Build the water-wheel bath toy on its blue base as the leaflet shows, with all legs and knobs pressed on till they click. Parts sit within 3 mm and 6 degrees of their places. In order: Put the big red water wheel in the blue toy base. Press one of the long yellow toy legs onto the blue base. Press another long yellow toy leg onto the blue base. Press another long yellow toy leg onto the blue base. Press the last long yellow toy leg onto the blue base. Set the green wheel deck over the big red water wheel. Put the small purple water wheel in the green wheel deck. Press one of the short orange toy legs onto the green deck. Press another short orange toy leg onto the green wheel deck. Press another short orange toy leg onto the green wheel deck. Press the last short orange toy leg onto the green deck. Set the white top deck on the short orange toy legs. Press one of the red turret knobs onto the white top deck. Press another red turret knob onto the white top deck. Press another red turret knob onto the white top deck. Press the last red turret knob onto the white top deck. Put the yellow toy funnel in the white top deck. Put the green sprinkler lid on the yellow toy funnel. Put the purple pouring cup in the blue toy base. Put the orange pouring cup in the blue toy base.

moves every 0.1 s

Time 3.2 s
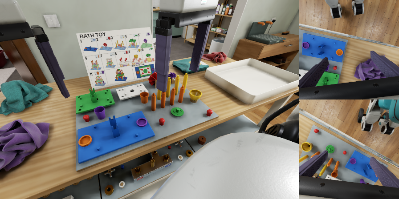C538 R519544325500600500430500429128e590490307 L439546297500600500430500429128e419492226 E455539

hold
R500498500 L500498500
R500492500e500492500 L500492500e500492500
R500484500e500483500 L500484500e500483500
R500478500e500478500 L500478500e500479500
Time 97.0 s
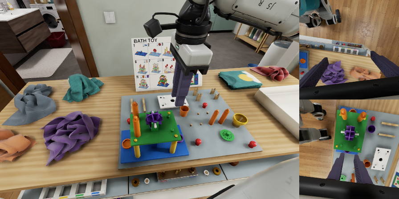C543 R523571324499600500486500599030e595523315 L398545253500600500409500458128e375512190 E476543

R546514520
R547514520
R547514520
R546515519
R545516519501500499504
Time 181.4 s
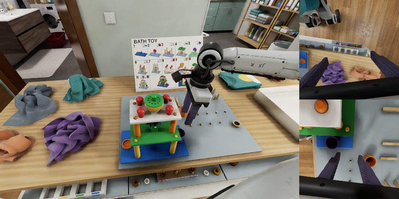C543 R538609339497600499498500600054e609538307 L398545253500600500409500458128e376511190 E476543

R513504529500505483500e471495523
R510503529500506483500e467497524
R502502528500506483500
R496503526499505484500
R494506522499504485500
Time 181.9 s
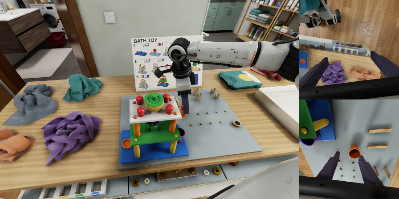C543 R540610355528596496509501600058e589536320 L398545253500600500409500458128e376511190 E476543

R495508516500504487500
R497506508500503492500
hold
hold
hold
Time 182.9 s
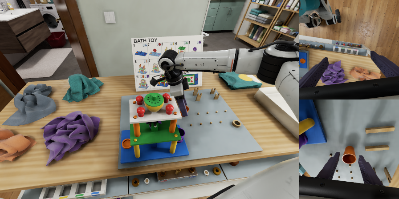C543 R542620358538593496512500599058e579540324 L398545253500600500409500458128e376511190 E476543

R501502500
R500500500500500501500
R500500500500500501460
R500500500500500500460
R500500500500500500460
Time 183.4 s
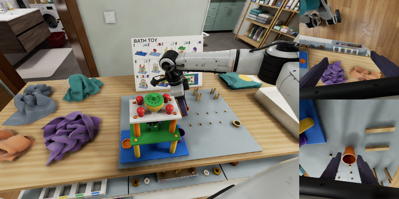C543 R542620358537593496512500599040e580540323 L398545253500600500409500458128e376511190 E476543

R500500500500500500460
R500500500500500500490
R500500500500500500490
R500500500500500500490
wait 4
R497488500
R492477500500499500500
R478478500500496500500
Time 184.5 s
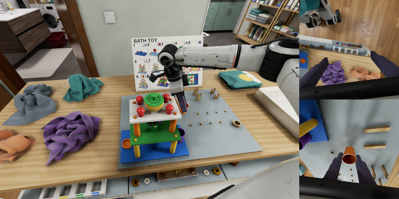C543 R539614358537593497510499599039e579538324 L398545253500600500409500458128e376511190 E476543

R464486499500494499500
R455491500500494499500
R451494501500494500500
R451497503500494500500
R451499505500493501500
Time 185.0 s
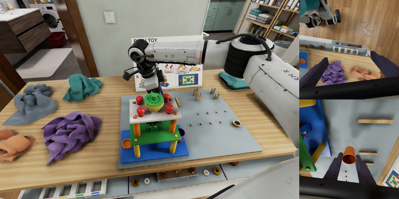C543 R516610358538593500500500600039e558537327 L398545253500600500409500458128e376511190 E476543

R450501506501493501500
R450502507501493500500
R450502507501493500500
R451502504501493501500
R454501494501493501500
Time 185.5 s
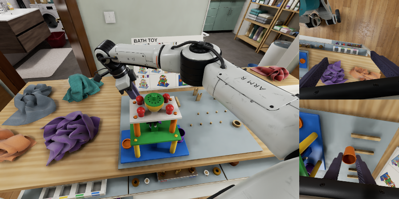C543 R486610360537593505486500599039e529539321 L398545253500600500409500458128e376511190 E476543

R459499482501493500500
R470495469501493500500
R482492459500494500500
R492490454499494500500
R498490452499494500500e513484505
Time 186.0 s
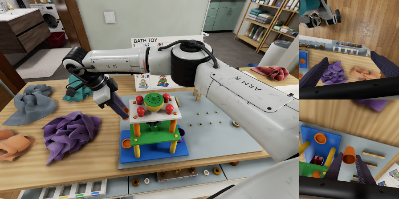C543 R474607340536593511473499596039e522537319 L398545253500600500409500458128e376511190 E476543

R502491452499494500500e511480504
R504494452499494500500e506477501
R506501455499495500500e503484500
R508509461499496499500
R509516477499497499500
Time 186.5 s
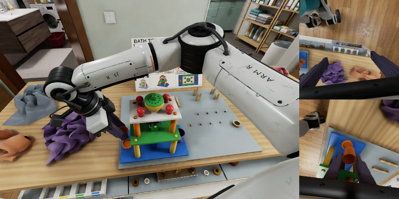C543 R477608316535593515462499593039e525529320 L398545253500600500409500458128e376511190 E476543

R508519492499498500500
R505513499
hold
hold
hold
R500502501
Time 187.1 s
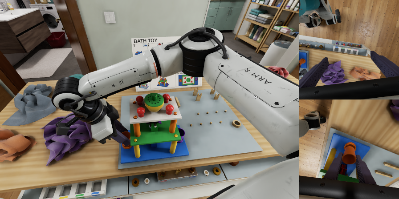C543 R478612316534593515461499592039e527532320 L398545253500600500409500458128e376511190 E476543

R500504501
R500506501
R500508500
R500508500
R500507500
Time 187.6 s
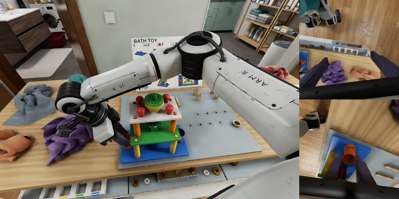C543 R479615316535593515461500592039e526534320 L398545253500600500409500458128e376511190 E476543

R500504500
hold
hold
R500501500499499500515
hold
R500501500500500500500
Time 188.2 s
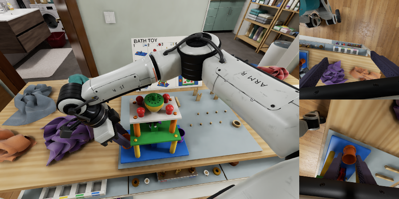C543 R478617316534593515461500592051e526534320 L398545253500600500409500458128e376511190 E476543

hold
hold
hold
R494484497
R488467495500500500540
R485457494500500500540
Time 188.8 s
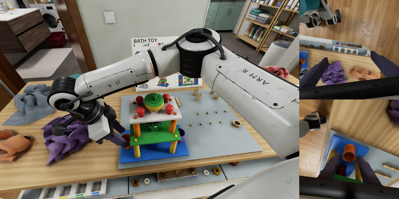C543 R477612315534593515461500592054e524531319 L398545253500600500409500458128e376511189 E476543

R484455493500500500540e487467488
R483455493500500500540e485459483
R484458493500500500540e487465483
R488468494500500500521e490478487
R492480497e493485490
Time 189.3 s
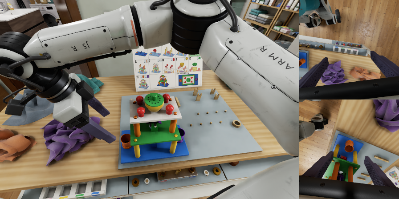C543 R468588311534593515461499592094e518514312 L398545253500600500409500458128e376511190 E476543

R497490499e496491494
hold
hold
hold
hold
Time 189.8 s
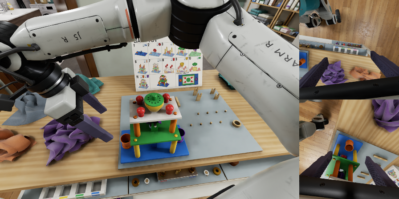C543 R467584311534593515461500592100e517511310 L398545253500600500409500458128e376511190 E476543

hold
hold
hold
hold
hold
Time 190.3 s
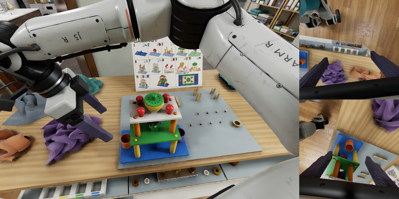C543 R467584311534593515461500592100e517511310 L398545253500600500409500458128e376511190 E476543

done
